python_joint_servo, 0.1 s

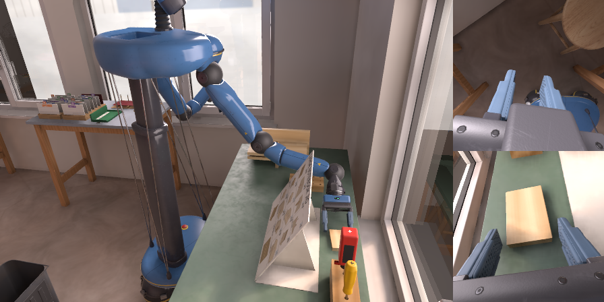R joints 75 35 48 -55 -69 -96, 77 -855 822, -66 -49 -57, -59 81 0, 78. L joints 5 22 96 0 -106 -15, 592 261 872, 21 2 -98, -17 -98 -5, 36. Torso joints 634. Base. Camera -848 -1271 1648, 61 65 -46, 70 -71 -6
right.servo_j([1.305, 0.615, 0.840, -0.965, -1.205, -1.680])
right.gripper.move(0.078)
left.servo_j([0.088, 0.380, 1.677, 0.000, -1.846, -0.261])
left.gripper.move(0.036)
torso.move(0.634)
base.move(0.000, 0.000, 0.000)

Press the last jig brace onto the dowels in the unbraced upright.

right.servo_j([1.305, 0.615, 0.839, -0.965, -1.205, -1.679])
right.gripper.move(0.038)
